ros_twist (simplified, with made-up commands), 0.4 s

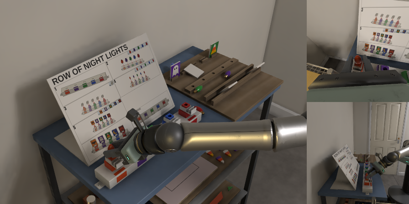R 836 348 967, 82 -12 -56, -15 -99 0, 31. Base. Camera 493 1015 1703, 24 -76 -61, -95 -30 0

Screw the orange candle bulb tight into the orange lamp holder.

twist: {linear: {x: 0.000, y: -0.006, z: -0.006}, angular: {x: 0.01, y: 0.02, z: 0.82}}
gripper: {position: 0.031}
cmd_vel: {linear: {x: 0.000, y: 0.000}, angular: {z: 0.000}}
